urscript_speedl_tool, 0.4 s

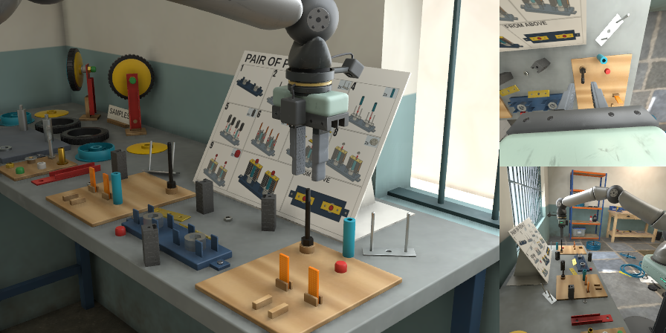R 85 293 905, 0 100 0, 67 0 -75, 30. Camera 1196, 0 30 95, 100 1 0

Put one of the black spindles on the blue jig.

speedl(in_tool([0.000, 0.001, 0.076, 0.00, 0.00, 0.00]), a=5)
rq_move(184)
